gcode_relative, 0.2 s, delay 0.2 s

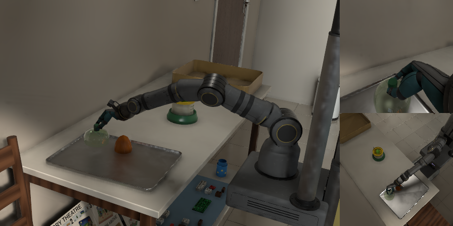R 751 56 72, 52 44 -73, 64 -77 0, 9, tips 13 23 104, 14 52 105, 5 36 59. Base. Camera -130 1354 782, 38 -85 -38, -90 -43 6

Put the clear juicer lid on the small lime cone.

G91 G1 X-18.2 Y-39.1 Z19.0 A0.0 B0.0 C0.0 S0.0
